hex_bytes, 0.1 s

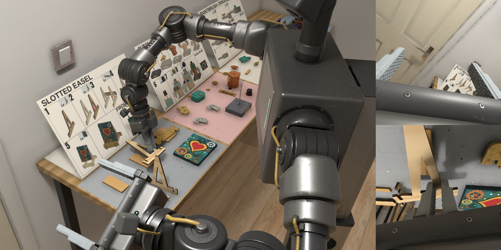R -104 882 1024, 27 93 -26, 35 16 92, 11. L -149 464 411, -86 7 50, 43 -43 79, 110. Base. Camera 1791, 2 61 80, 100 -3 0

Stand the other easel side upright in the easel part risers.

7E17EE80486783C737FF2800800800800800800000800800800
